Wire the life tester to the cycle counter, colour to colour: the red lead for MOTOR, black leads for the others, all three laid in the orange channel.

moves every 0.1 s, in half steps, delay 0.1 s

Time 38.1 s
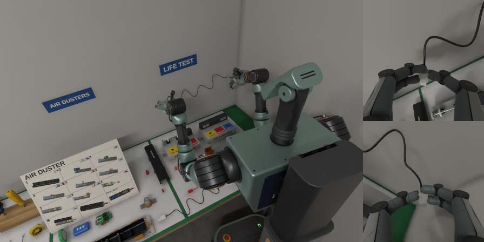C541 R553661523462548579556443561007t500485630i512504631m488513630e582700434 L453669481463554576588548508006t500515630i512498630m488487630e480707397

R500494500495514540500 L466464482533486480500
R502496501495508524500t500516490 L479476488521492488500
R502498501499504513500 L492488494511498494500
hold
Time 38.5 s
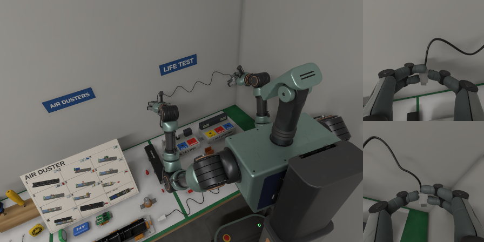C541 R553659524458538583579471554006t500485630i512503631m488513630e584703432 L443659477460536585591526532006t500515630i512497631m488487631e464706386

R502498496500500500500 L501498498
hold
R503498499
hold
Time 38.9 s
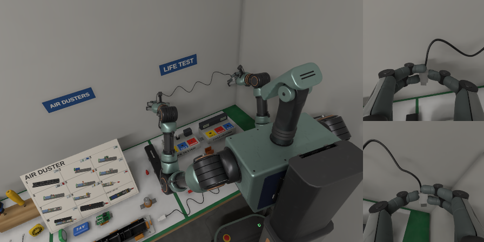C541 R553659524458537583580472553006t500485630i512503631m488513630e584703432 L442659477461534585591524532006t500515630i512497631m488487631e462705384

hold
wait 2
B499500500
B494501501
B485503503
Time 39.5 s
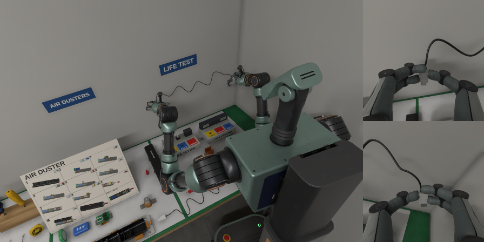C541 R552659524458537583580472553006t500485630i512503631m488513630e584703432 L442659477460534585591525533006t500515630i512497631m488487631e462705384

B474506505
B464508507
B455509509
B448510511
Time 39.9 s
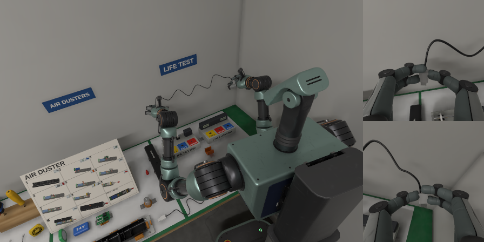C541 R551659514457537582579472554006t500485630i512503631m488513630e584703422 L441659465459534585591525534006t500515630i512497631m488487631e462705372

L502498501 B441512512
B438513512
B434513513
B434513513
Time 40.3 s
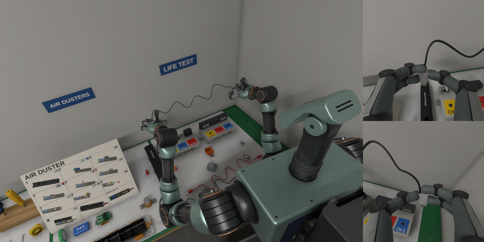C541 R548659488454537581577472557006t500485630i512503631m488513630e584703398 L441659436456534583590525537006t500515630i512497631m488487631e465705344

B433513514
B435513513
B439512512
B444511511
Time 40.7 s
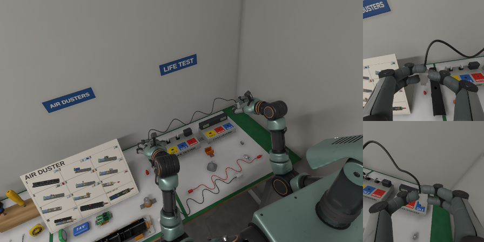C541 R547659462451537579575472560006t500485630i512503631m488513630e586703370 L441659406454534582588524540006t500515630i512497631m488487631e469705311

B453510510
B459509509
B469506507
B477504505
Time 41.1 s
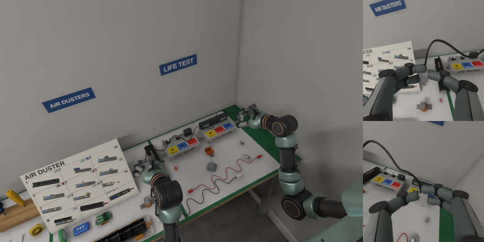C541 R546659436449537577573472562006t500485630i512503631m488513630e588703349 L442659376451534580587524543006t500515630i512497631m488487631e473705287

B488502502
hold
hold
hold
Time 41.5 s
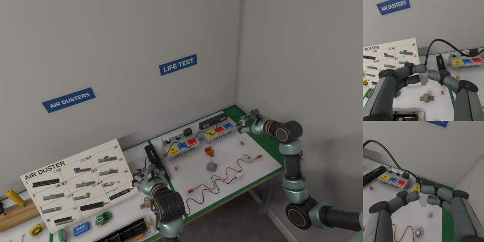C541 R546659429448537577573472563006t500485630i512503631m488513630e589703342 L442659368450534580586524544006t500515630i512497631m488487631e474705280

hold
hold
hold
hold
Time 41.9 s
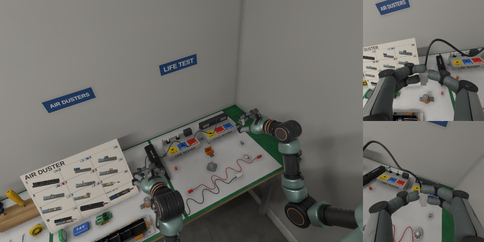C541 R546659430448537577573472563006t500485630i512503631m488513630e589703343 L442659369450534580586525544006t500515630i512497631m488487631e474705280

hold
hold
hold
hold
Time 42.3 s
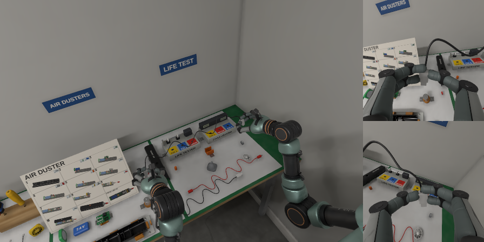C541 R546659430448537577573472563006t500485630i512503631m488513630e589703342 L442659369450534580586525544006t500515630i512497631m488487631e474705280

R503504499e502506501 L503504499e501506503
R503518499e502520501 L503518499e501520503
R501536498e500536500 L501534498e502536501
R501546498e501546498 L501546498e504546497
